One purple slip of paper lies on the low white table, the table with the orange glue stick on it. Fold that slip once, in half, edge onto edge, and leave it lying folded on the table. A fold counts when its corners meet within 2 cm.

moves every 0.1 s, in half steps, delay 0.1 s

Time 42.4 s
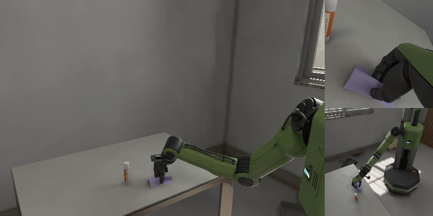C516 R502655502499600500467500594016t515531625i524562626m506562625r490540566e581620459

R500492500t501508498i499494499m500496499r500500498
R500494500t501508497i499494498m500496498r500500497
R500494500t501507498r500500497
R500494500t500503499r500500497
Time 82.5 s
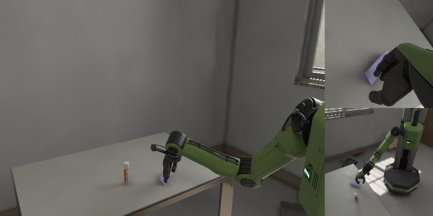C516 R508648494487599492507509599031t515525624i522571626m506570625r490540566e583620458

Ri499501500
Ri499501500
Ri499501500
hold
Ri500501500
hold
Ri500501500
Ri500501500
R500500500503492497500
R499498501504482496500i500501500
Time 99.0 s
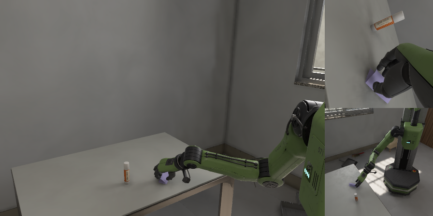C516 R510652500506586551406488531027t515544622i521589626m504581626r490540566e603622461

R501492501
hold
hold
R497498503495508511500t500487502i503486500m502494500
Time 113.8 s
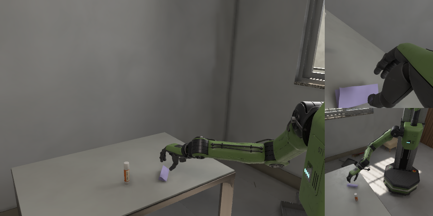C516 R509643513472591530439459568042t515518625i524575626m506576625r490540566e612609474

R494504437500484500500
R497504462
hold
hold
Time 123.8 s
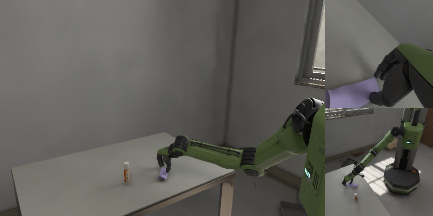C516 R507654527501597525445479581031t514523624i521568625m507571625r490540566e589615468

R500512506494502483500
R500512506492502479500
R502512504492500482500
R503512503494500486500
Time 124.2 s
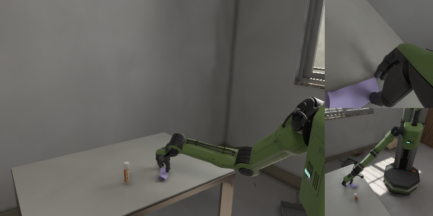C516 R506654527510597522444487582032t514523624i521568625m507571625r490540566e583613467

R503510503497500492500
R504510501498500496500
hold
hold
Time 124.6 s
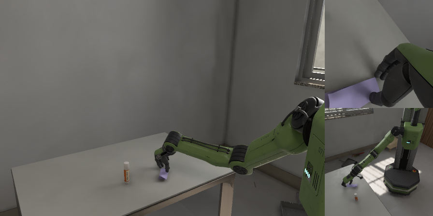C516 R506655527517597519444494582032t514523624i521568625m507571625r490540566e579612466

hold
Ri500496500
hold
hold
hold
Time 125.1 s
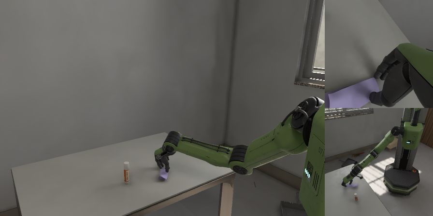C516 R506655527517597519444494582030t514523624i521565625m507571625r490540566e578612466

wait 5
Ri500507500
hold
hold
hold
hold
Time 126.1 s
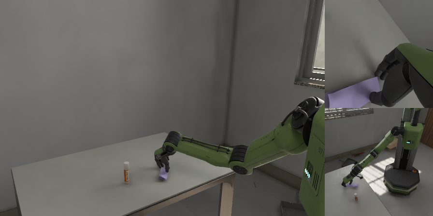C516 R506655527517597519444494582033t514524624i521571625m507571625r490540566e578612466

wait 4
R507508501504500507500
R508506500508500515500
R511504500509500520500
R511504500508500518500
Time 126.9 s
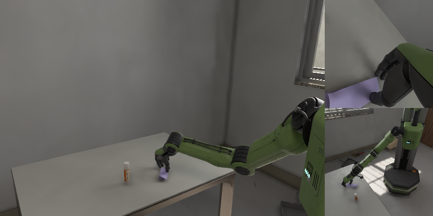C516 R506654527512597521444489582033t513523624i521571625m507571625r490540566e582613466

R510506498
R506508500500500500500
R503510503497500492500
R502510504495500487500
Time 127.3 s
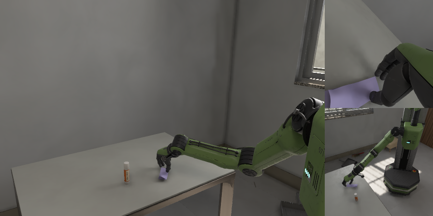C516 R507654527505597524445483582032t514525624i521571625m507571625r490540566e587614467

R502512504494502486500
R500512503494502486500
R501512501494500489500
R504510501497500492500
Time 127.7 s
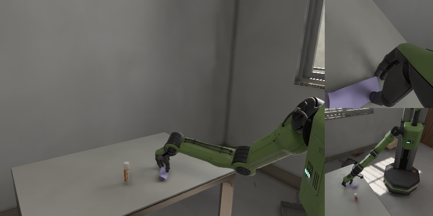C516 R506655527514597520444491583032t514524624i521571625m507571625r490540566e581613466

R504510501497500494500
hold
hold
R506508500
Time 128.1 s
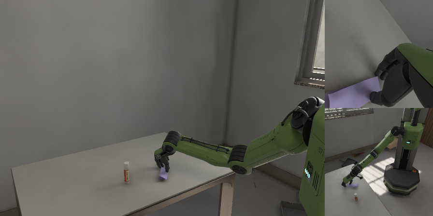C516 R506655527518597518444495583032t514524624i521571625m507571625r490540566e578612466

R506508500501500501500
R508506500506500508500
R511504500509500517500
R511504500511500521500
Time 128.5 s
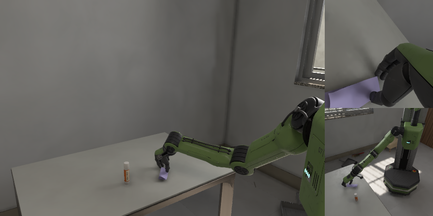C516 R506655527514597520444491582032t514524624i521572625m507571625r490540566e580612466

R510504498509498522500
R508506497
R508508497500500503500
R506510500498502493500
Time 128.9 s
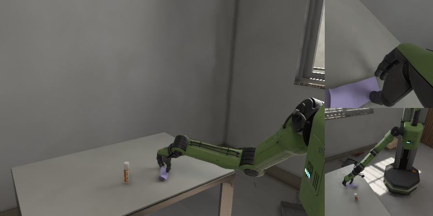C516 R507654527503597525445481581031t514525624i521572625m507571625r490540566e588615467

R501510501495502487500
R500510503495502485500
R500510503494500486500
R501510501495500487500
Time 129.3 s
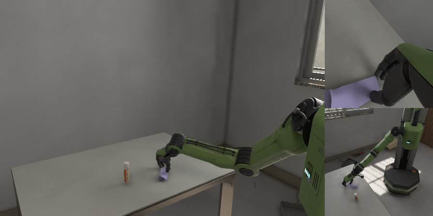C516 R507655527511597522444488582031t514526624i521572625m507571625r490540566e584614467

R503510500497500492500
hold
hold
R504508501499502499500
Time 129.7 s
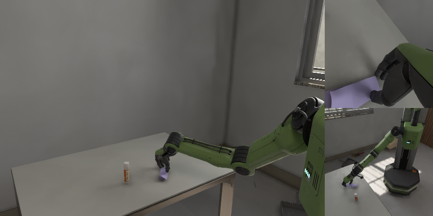C516 R506655527515597520444492582030t514526624i521572625m507571625r490540566e581613466

R504508501498502496500
R503508503498500496500
hold
hold
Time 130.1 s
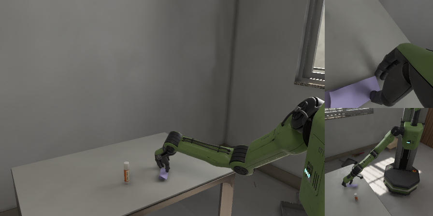C516 R506655527517597519444494583031t514525624i521572625m507571625r490540566e579612466

R504508501
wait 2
R504508501500498497500
R503508500
R503508500500498497500
hold
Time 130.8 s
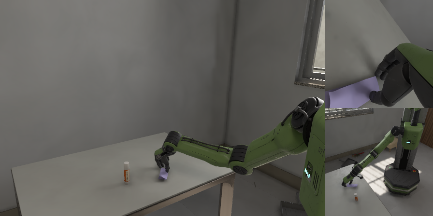C516 R506655527518597519443495582031t514525624i521572625m507571625r490540566e578612466

hold
Ri500494500
hold
Ri500494500
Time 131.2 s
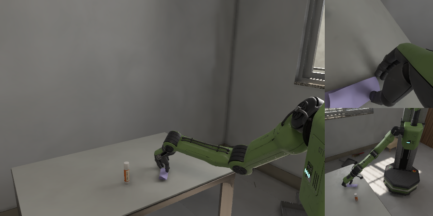C516 R506655527519596519443495582030t514525624i521569625m507571625r490540566e578612466

Ri500494500
Ri500494500
Ri500495499
Ri501498499
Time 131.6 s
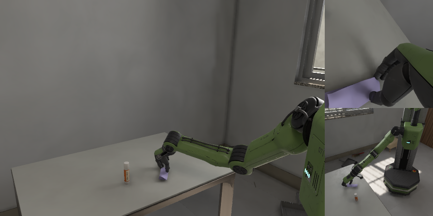C516 R506655527519596519443495582028t514524624i521563626m507571625r490540566e578612466

Ri501503499
R504508501500500500500i500504500
hold
Ri499502501
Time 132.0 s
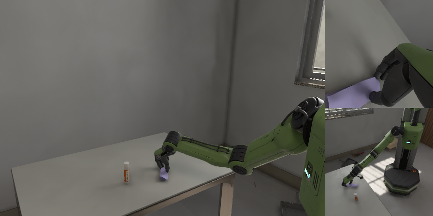C516 R506655527519596519443495582029t514524624i521565625m507571625r490540566e578612466

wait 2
Ri500495500
Ri501492499
Ri501491499
Ri501491498
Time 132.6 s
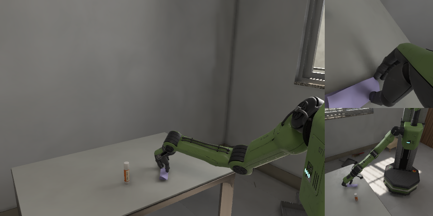C516 R506655527518596519443495582028t514524624i521563626m507571625r490540566e578612466

Ri500498500
Ri499504501
Ri499506501
Ri500505501
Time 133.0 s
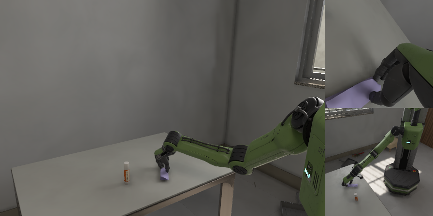C516 R506655527519596519443495582026t514524624i521558625m507571625r490540566e578612466

Ri500506500
Ri500507500
Ri500507500
Ri500501500
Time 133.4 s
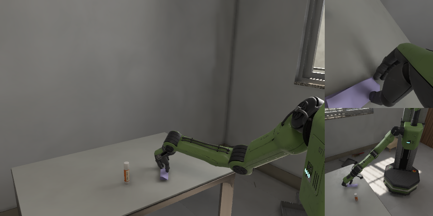C516 R506655527519596519443495582029t514524624i521564625m507571625r490540566e578612466

Ri500496500
R503506500501500501500
R503502500503500503500
R506496500504500504500i500498500
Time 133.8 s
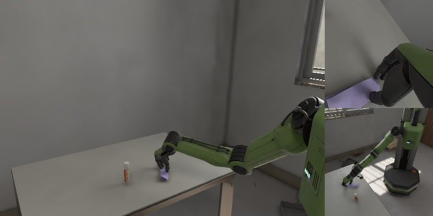C516 R506655527518596519443495582028t514524624i521564625m507571625r490540566e578612466

R506490500504500504500i500499500
R504486501506500508500
R504482501507500510500
R507478498507500512500
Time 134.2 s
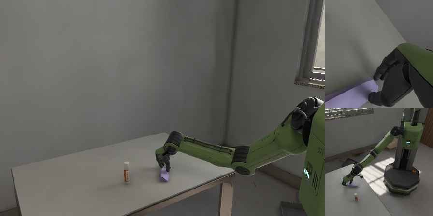C516 R507653527514596523443489581030t515522625i521562625m507571625r490540566e583613467

R507474496510498515500
R514476494512496519500
R518480490511494521500
R516480482511492521500
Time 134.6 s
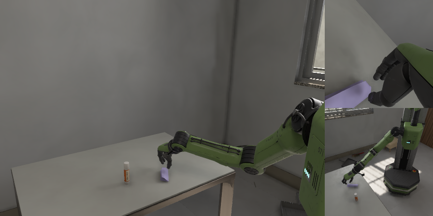C516 R508648527503596529443478579030t515522625i521562625m507571625r490540566e591613469

R512482470508488521500
R507488446505482521500
R499494425501476520500
R497496418498476517500
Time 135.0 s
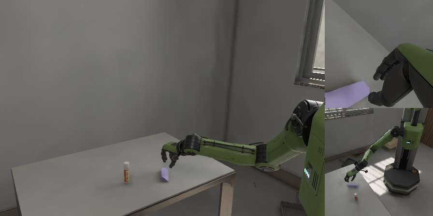C516 R510644520486593534441465572030t515522625i521562625m507571625r490540566e605612472

R497498424495478514500
R498498441496484510500
R499500460497490506500
R501502479497494503500
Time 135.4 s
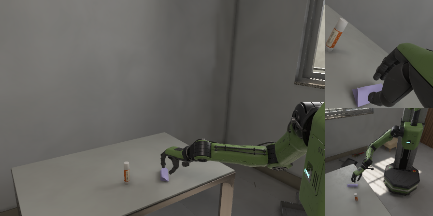C516 R509643504471591528434459563030t515522625i521562625m507571625r490540566e615611472

hold
hold
hold
R497494500496508502500t500495500i503515500m500506500
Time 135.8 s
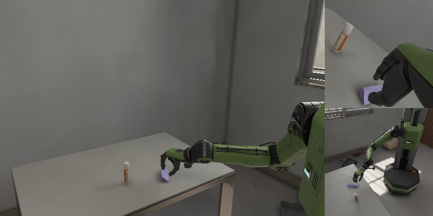C516 R509643502469591527433459562030t515522625i521562625m507571625r490540566e615611472

R493486502490516505500t500486499i503522500m500515500
R490486502486524506500t500483500i502524500m500517500
R492490503482528505500
R492494503480532503500t500494500
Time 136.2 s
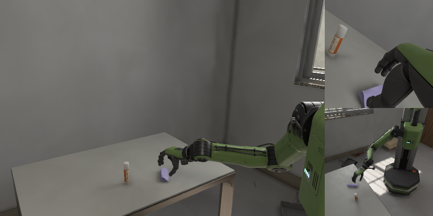C516 R508641502469592524441462571058t515510624i524583626m507584625r490540566e612613471

R492494506480532503500
R492496506480532503500
R493498504480530501500
R493500504480530498500
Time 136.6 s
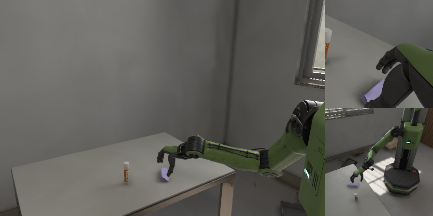C516 R506640503471594517461472588070t515505624i524589625m507589625r490540566e603617468

R493502504479530496500
R493502504480530495500
R494502503480530492500
R492500503478530491500
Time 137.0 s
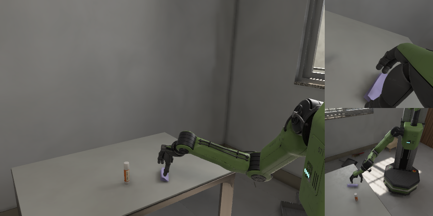C516 R505641503476597509481486597070t515505624i524589625m507589625r490540566e593618464

R492498506480528489500
R495494506480528489500
R495492506478528488500
R495492506478528488500
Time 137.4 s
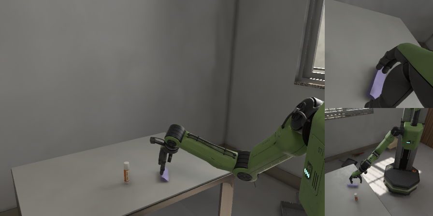C516 R503641504484599498502502600070t515504624i524589625m507589625r490540566e580616462

R496494504478528488500
R497494503478528488500
R494494503478526488500
R489496509478524488500
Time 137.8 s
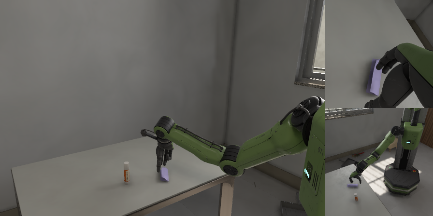C516 R502640504491598484524517596070t515504624i524589625m507589625r490540566e568610462

R485500510476524488500
R488500510477526489500
R495498509477526489500
R499496504478526488500
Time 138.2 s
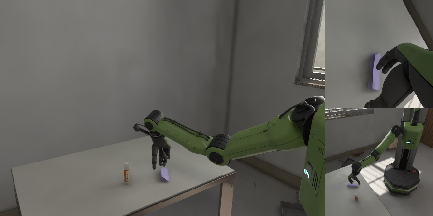C516 R500639505495595469543530585070t515504624i524589625m507589625r490540566e555599462

R501496496480526489500
R500500494491530495500
R497504497501534499500
R494510500506536500500
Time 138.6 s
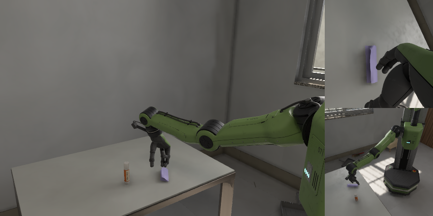C516 R499638505492590458563537568070t515504624i524589625m507589625r490540566e547586463

R493510502504536501500
R493510502501532501500
R493508499501524501500
R496506499501512501500
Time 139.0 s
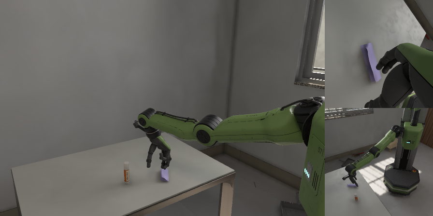C516 R498640505483591463577536553070t515504624i524589625m507589625r490540566e545581463

R497502500500504500500
hold
hold
R508474497493502496500t500496500i500504500m499504500
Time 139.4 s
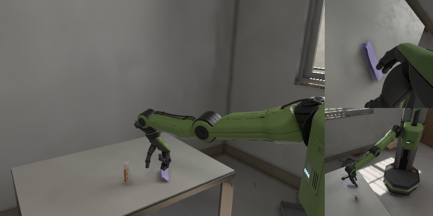C516 R497641505480591464579537548070t515504624i524589625m507589625r490540566e544579463

R514450494487504493500t500492500i500508500m499508500
R520438491479500494500t500493500m500507500
R525444488472492495500
R524454489470482500500
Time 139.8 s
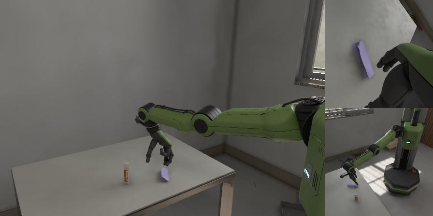C516 R499633504483588456581538544083t515498624i524596626m506596625r490540566e543572465

R517470491477474504500
R510482493483470506500
R505488494485468508500
R506490497486466509500
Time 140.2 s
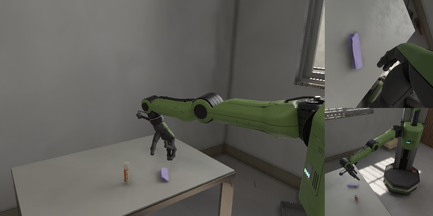C516 R503625501490579439573547550085t515497624i524597626m507597625r490540566e543562467

R504490498488466507500
R504490498488466507500
R504492496488466507500
R504490496486466509500
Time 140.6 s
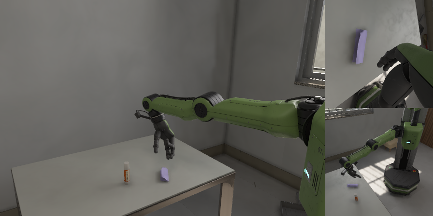C516 R505623500502572431556557561085t515497624i524597626m507597625r490540566e544562468

R503490494486468509500
R504490496489468509500
R504492496489466509500
R504492496488466507500
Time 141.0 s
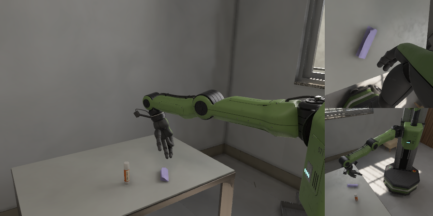C516 R506621499515566426536566566085t515497624i524597626m507597625r490540566e544560468

R504490496488466507500
R504490496488466507500
R503492494488466507500
R501494493488466507500
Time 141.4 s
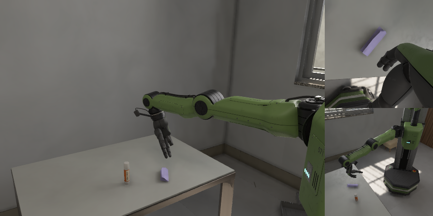C516 R508619498530561427515573567085t515497624i524597626m507597625r490540566e544560468

R501494493488466507500
R503492494488466507500
R503492494488466507500
R501494496490466507500
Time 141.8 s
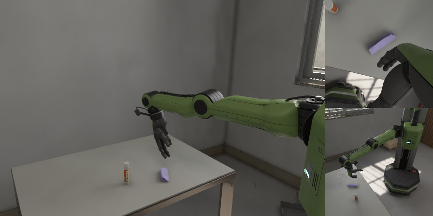C516 R509617497545557431494579561085t515497624i524597626m507597625r490540566e543559468

R501494496490466507500
R503494497488466507500
R504492496488466507500
R503492497489466506500
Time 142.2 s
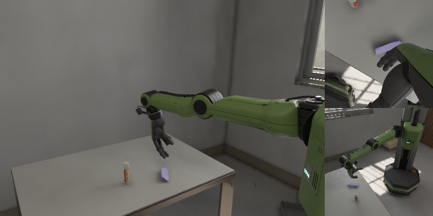C516 R510616497559554440475583550085t515497624i524597626m507597625r490540566e543559467

R500494497489466506500
R500494497489466509500
R500494497488466507500
R500494497489466506500
